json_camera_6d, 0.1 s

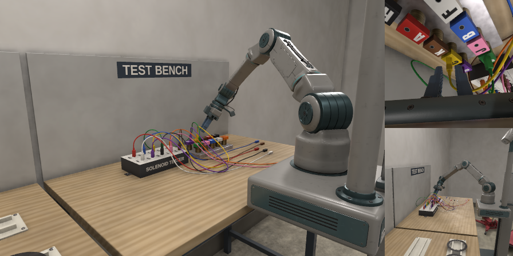R 52 6 1307, -53 84 9, 16 21 -96, 20. Base. Camera 377, -1 -98 -20
{"arm": {"position": [0.052, 0.006, 1.307], "rotation": [0.834, 0.493, 0.249, 0.164, 0.210, -0.964], "gripper": 0.020}, "base": [0.000, 0.000, 0.000]}

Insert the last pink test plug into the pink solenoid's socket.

{"arm": {"position": [0.081, -0.036, 1.302], "rotation": [0.888, 0.359, 0.289, 0.210, 0.242, -0.947], "gripper": 0.034}, "base": [0.000, 0.000, 0.000]}
